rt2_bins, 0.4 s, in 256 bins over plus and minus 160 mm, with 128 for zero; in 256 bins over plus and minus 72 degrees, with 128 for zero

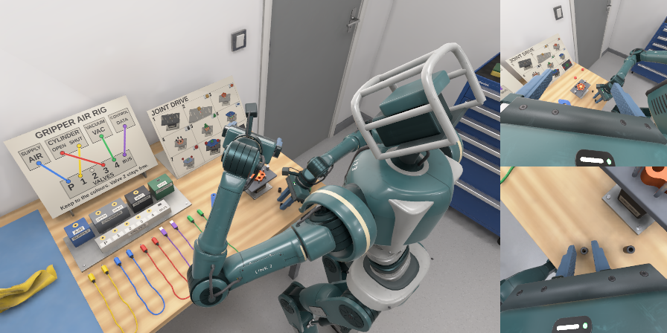R 351 57 828, 26 47 -84, 87 -49 0, 30. L 317 238 1285, 57 -70 -43, -81 -54 -21, 110. Base. Camera -155 669 1818, 53 -46 -71, -64 -76 2

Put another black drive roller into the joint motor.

0 128 128 128 128 128 128 255 128 128 128 128 128 128 0 128 128 128
